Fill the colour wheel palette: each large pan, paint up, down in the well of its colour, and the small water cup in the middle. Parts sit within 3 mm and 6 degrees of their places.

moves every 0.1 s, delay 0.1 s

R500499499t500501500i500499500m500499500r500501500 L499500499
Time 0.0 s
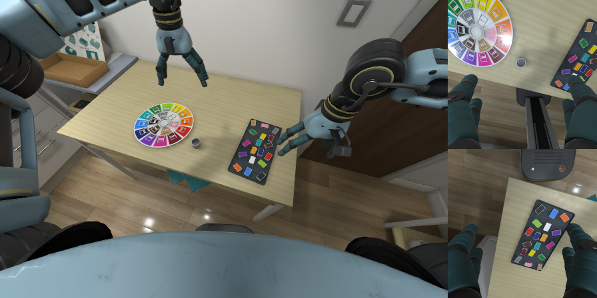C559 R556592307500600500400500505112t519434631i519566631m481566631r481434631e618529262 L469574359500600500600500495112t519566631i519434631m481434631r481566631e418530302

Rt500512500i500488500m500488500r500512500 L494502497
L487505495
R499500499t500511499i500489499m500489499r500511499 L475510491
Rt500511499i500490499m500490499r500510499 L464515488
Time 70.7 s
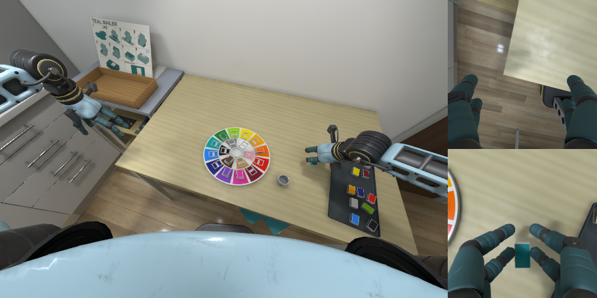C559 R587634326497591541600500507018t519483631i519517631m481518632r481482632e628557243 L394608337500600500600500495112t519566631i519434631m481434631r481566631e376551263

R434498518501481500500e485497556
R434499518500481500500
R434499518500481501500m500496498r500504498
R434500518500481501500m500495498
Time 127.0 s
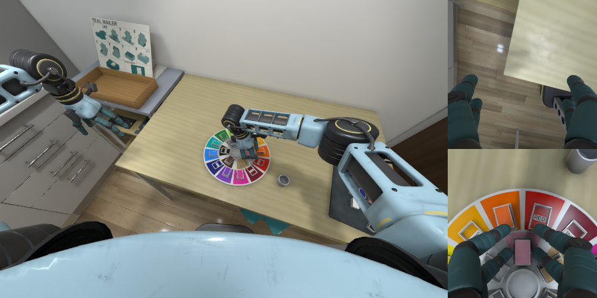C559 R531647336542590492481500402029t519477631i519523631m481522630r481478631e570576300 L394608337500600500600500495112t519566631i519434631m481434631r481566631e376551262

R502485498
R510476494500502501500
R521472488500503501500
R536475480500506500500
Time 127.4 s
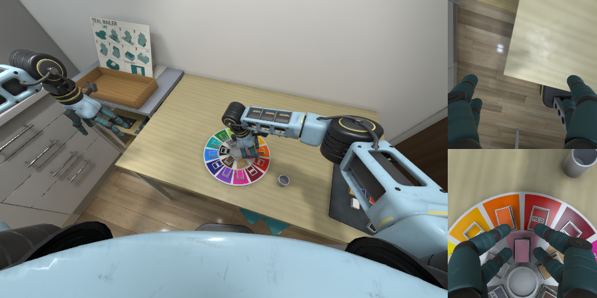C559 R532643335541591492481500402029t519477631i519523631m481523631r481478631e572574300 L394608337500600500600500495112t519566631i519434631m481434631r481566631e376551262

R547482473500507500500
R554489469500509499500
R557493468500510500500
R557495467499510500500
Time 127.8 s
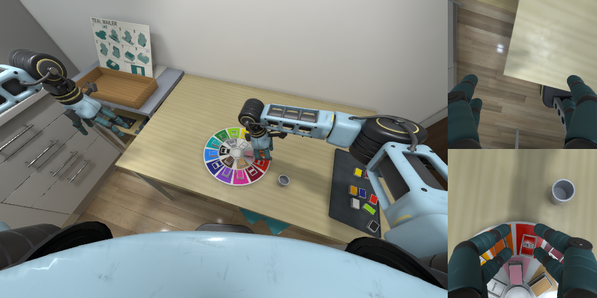C559 R546636328540591490474500403029t519477631i519523631m481523631r481478631e589571296 L394608337500600500600500495112t519566631i519434631m481434631r481566631e376551262

R558497467499510500500
R557498467499510499500e546488463
R557499467499510499500
R557499467499510499500
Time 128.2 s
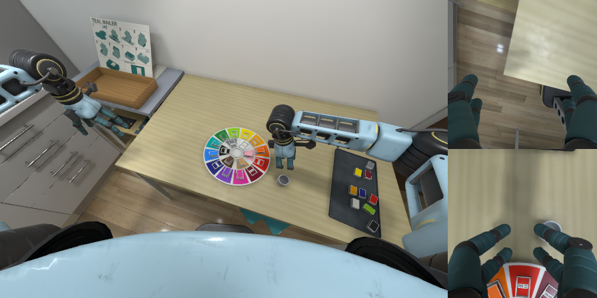C559 R564635317539591485463500407029t519477631i519523631m481523631r481478631e606568284 L394608337500600500600500495112t519566631i519434631m481434631r481566631e376551262

R557499467499510500500
R557500468499510500500
R557500468499510500500
R557500468499510499500
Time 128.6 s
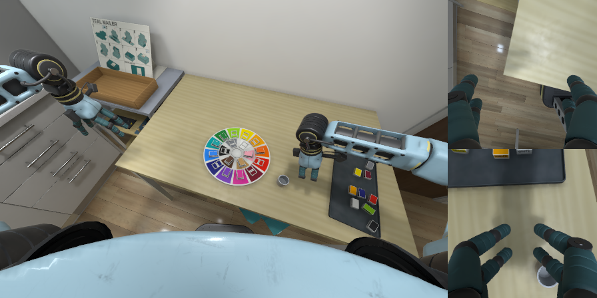C559 R583635306536591480453500412029t519477631i519523631m481523631r481478631e619564268 L394608337500600500600500495112t519566631i519434631m481434631r481566631e376551262

R556500467500510499500
R556501467500510499500
R556501467500510500500
R556502468500510500500
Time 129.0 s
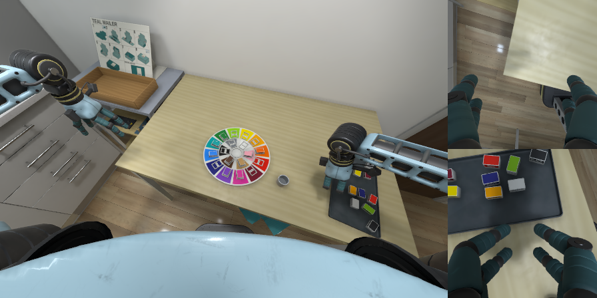C559 R603636295534591476443500418029t519477631i519523631m481523631r481478631e626560250 L394608337500600500600500495112t519566631i519434631m481434631r481566631e376551262

R556503468500510500500
R555504468500509499500
R554506468499509499500
R550509471499509499500
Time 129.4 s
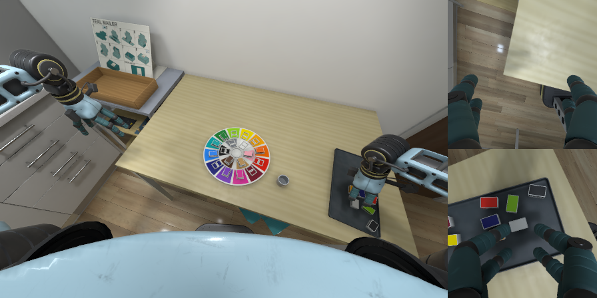C559 R622637285530591472433500425029t519477631i519523631m481523631r481478631e628555234 L394608337500600500600500495112t519566631i519434631m481434631r481566631e376551263

R543513475500508499500
R530516482500507499500
R517517489500505499500
R507512495
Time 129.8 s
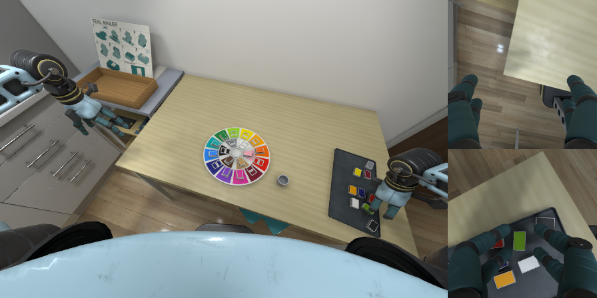C559 R637641276528591469426499432029t519477631i519523631m481523631r481478631e627552227 L394608337500600500600500495112t519566631i519434631m481434631r481566631e376551263

hold
hold
hold
hold
hold
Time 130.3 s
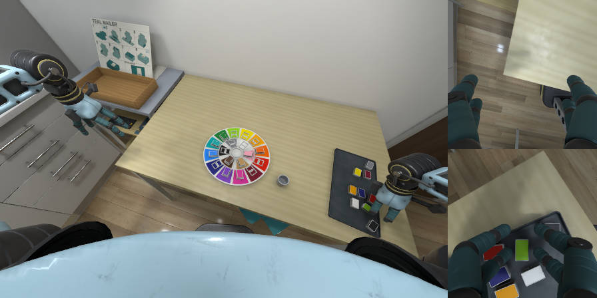C559 R639644275528591468425500434029t519477631i519523631m481523631r481478631e627553228 L394608337500600500600500495112t519566631i519434631m481434631r481566631e376551263

R499500499
R498501500
hold
hold
hold
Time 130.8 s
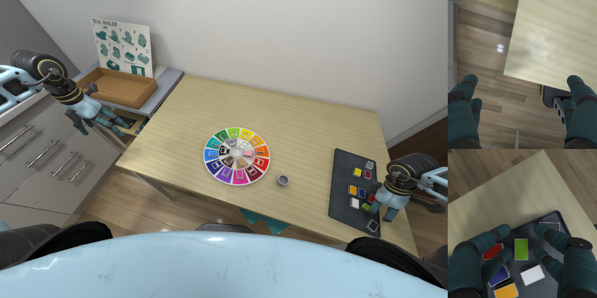C559 R638644275528591468425500434029t519477631i519523631m481523631r481478631e627553228 L394608337500600500600500495112t519566631i519434631m481434631r481566631e376551263

R500504499
R500509499
R500512499
R500512499
R500510499
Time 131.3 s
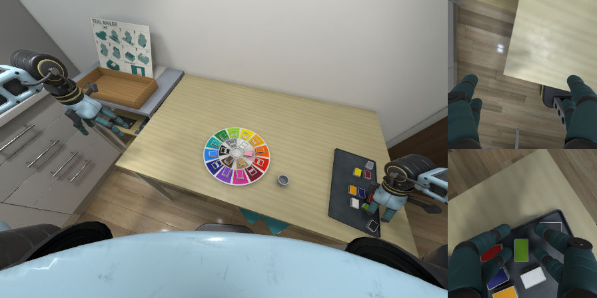C559 R638647275528591468425500434029t519477631i519523631m481523631r481478631e628553230 L394608337500600500600500495112t519566631i519434631m481434631r481566631e376551263

R500507499
hold
hold
hold
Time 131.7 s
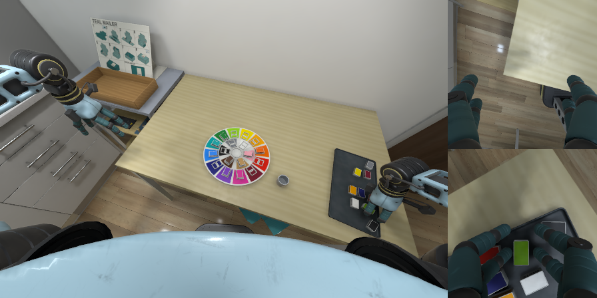C559 R638650275528590468425500434029t519477631i519523631m481523631r481478631e628554231 L394608337500600500600500495112t519566631i519434631m481434631r481566631e376551263

Rt500505500i500495500m500495500r500504500
hold
Rt500505500i500495500m500495500r500504500
R500500499t500502499i500495498m500495498r500504499
Rt500508497i500486495m500486495r500513496
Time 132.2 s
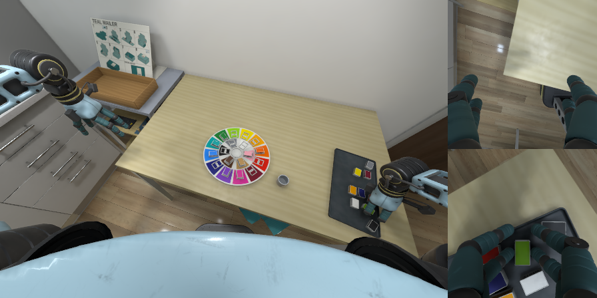C559 R638650275528591468425500434020t519482631i519518631m481519631r481481631e628554231 L394608337500600500600500495112t519566631i519434631m481434631r481566631e376551263

Rt500513495i500479491m500478491r500522491
Rm500479491
Rt500493503i500510504m500501501r500500501
R500498500
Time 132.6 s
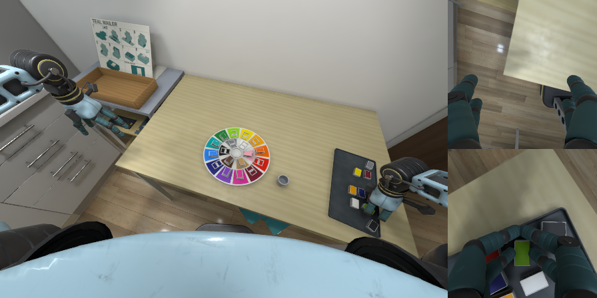C559 R638650275528591468425500434000t519492627i519504626m481516630r481483630e628554231 L394608337500600500600500495112t519566631i519434631m481434631r481566631e376551263

R500492499t500493503
R499484500r500502500e500498490
R492474505500496500500e500497488
R484468512501491500500e500498491
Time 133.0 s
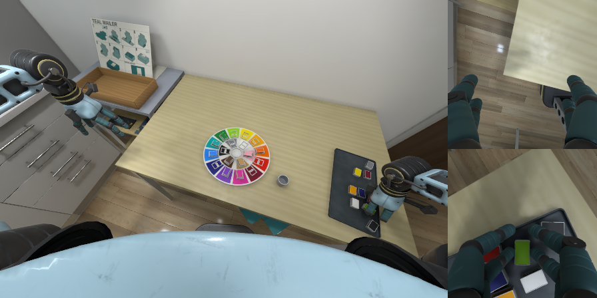C559 R638648275528591468425500434016t519483631i519515631m481518631r481481632e628554230 L394608337500600500600500495112t519566631i519434631m481434631r481566631e376551263

R470470522500483500500m500498500r500503499e500500503
R460476531500477500500e501504515
R451484538500473500500
R448489540500471500500m500497499
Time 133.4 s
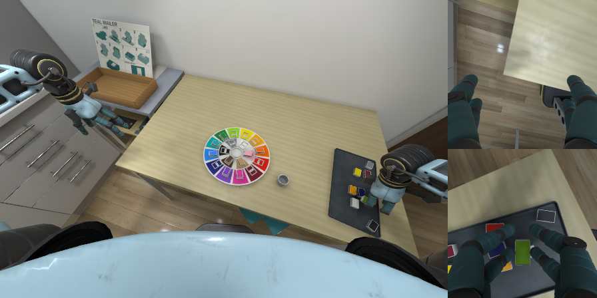C558 R630638282533591473436500423017t519483631i519516631m481519632r481482631e628554230 L394608337500600500600500495112t519566631i519434631m481434631r481566631e376551263

R447493541500470501500
R447495540500469501500m500496499r500503499
R446497541500469501500
R446497540500469500500m500496499
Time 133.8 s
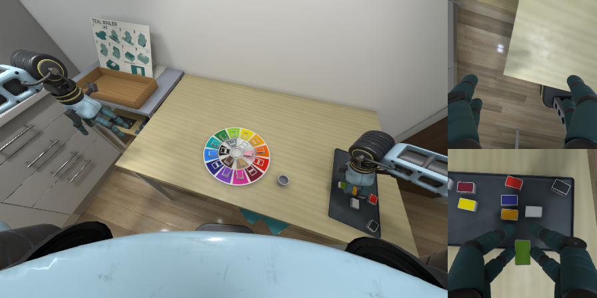C559 R613635296540591486467500406017t519483631i519516631m481518632r481482631e628557242 L394608337500600500600500495112t519566631i519434631m481434631r481566631e376551263

R446498541501469500500e487510550
R446498541501469500500r500504499e484509549
R445498541501469501500m500496498
R445499540500469501500
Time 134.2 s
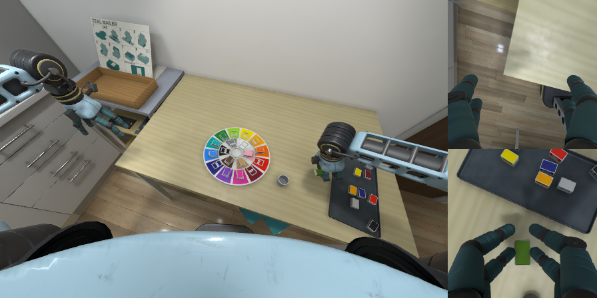C559 R594634310543590501503500400017t519483631i519516631m481518632r481482631e624562259 L394608337500600500600500495112t519566631i519434631m481434631r481566631e376551263

R445499540501469501500
R445499540501469501500m500496499
R445499540501469501500m500495499
R445500541501469501500
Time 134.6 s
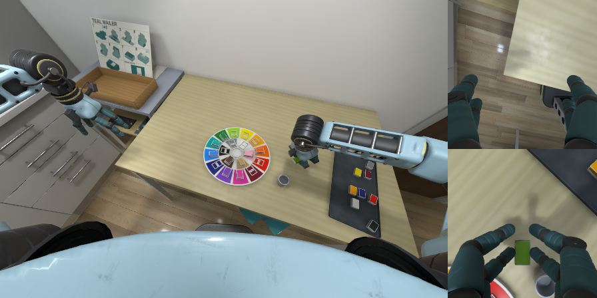C559 R575633325539591516539500408017t519483631i519516631m481518631r481482631e615565274 L394608337500600500600500495112t519566631i519434631m481434631r481566631e376551262

R444500540501469500500r500505499
R444500540501469500500e465500533
R444500540501468501500
R444501540500468501500r500505498
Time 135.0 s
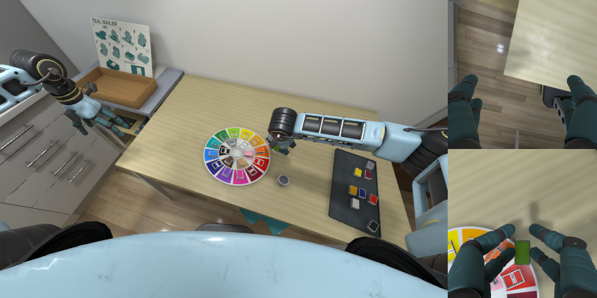C559 R556634339531591529569499428017t519483631i519516631m481517631r481482632e604566287 L394608337500600500600500495112t519566631i519434631m481434631r481566631e376551262

R444502540500468501500
R444502540501469501500
R445503539501469501500r500505498
R446505538501469501500m500495498
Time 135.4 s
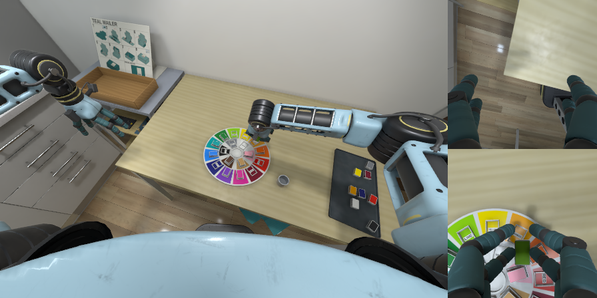C559 R539634351520591536589499454017t519483631i519516631m481517631r481482631e591567296 L394609337500600500600500495112t519566631i519434631m481434631r481566631e376551262

R450508535501470501500r500506498
R456512530501473502500
R469515522501478502500m500494498
R482517513501483502500
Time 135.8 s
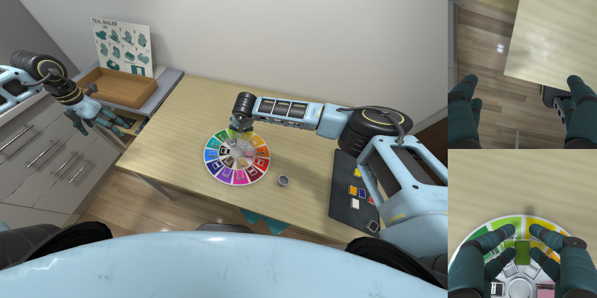C559 R518637365504591541600499492017t519483631i519516631m481517631r481483631e577568301 L394609336500600500600500495112t519566631i519434631m481434631r481566631e376551262

R494513505501490501500
R500507501
hold
hold
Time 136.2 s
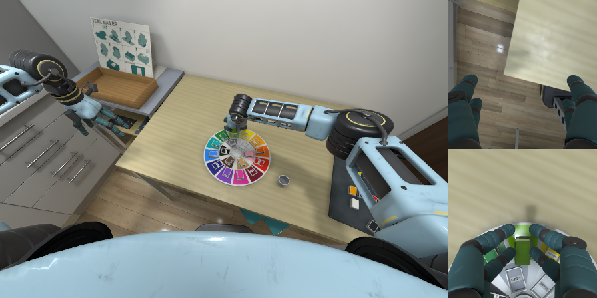C559 R513642369497591542600500507017t519483631i519516631m481517631r481483631e573571301 L394609336500600500600500495112t519566631i519434631m481434631r481566631e376551262

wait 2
Rr500507498
R503499499
Rm500493499
hold
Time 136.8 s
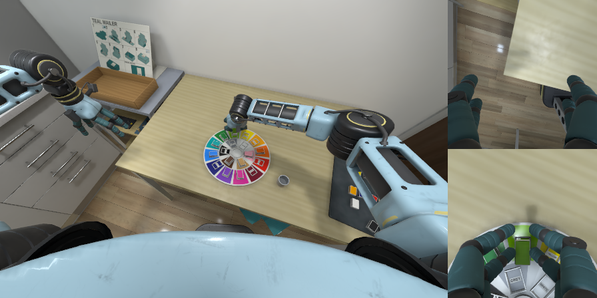C559 R513642369497591542600500507017t519483631i519516631m481517631r481483631e573571301 L394609336500600500600500495112t519566631i519434631m481434631r481566631e376551262

hold
Rm500493498
hold
R501501499
R500505498500501500500m500493497
